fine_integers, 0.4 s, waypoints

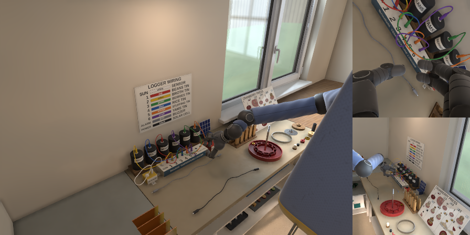R 775 -70 141, 66 15 -74, 69 -51 51, 23, tips 0 -23 159, 15 22 161, -15 22 160. Base. Camera -91 650 937, 76 -45 -46, -52 -85 -3
77548,-7018,14102,23407,14123,10039,2254,0,-2335,15865,1517,2172,16058,-1517,2165,16011,0,0,0

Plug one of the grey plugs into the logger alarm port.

79097,-13412,12824,22177,18145,5471,2264,0,-2332,15866,1517,2168,16066,-1517,2237,15999,2,-10,-8
